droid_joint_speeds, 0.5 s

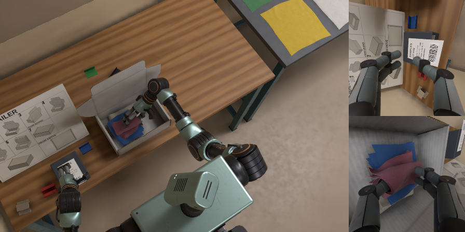R joints 28 -2 67 41 -97 -84, 545 -60 863, -8 67 -74, 3 74 67, 28, tips 0 -23 146, 12 22 146, -12 22 147. L joints -17 39 138 28 -72 26, 450 271 977, 64 -15 -76, -76 1 -65, 22, tips 0 21 145, 12 -19 147, -12 -19 146. Torso joints 761. Base. Camera -24 190 2476, 28 -25 -93, -55 -84 6

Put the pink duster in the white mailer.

[0.07, -0.01, -0.10, -0.01, 0.03, -0.01, 0.78, 0.000, 0.000, 0.000, 0.000, 0.000, 0.000, 0.000, 0.000, 0.000, 0.00, 0.00, 0.00, 0.00, 0.00, 0.00, 0.82, 0.000, 0.000, 0.000, 0.000, 0.000, 0.000, 0.000, 0.000, 0.000, 0.000, 0.000, 0.000, 0.000]
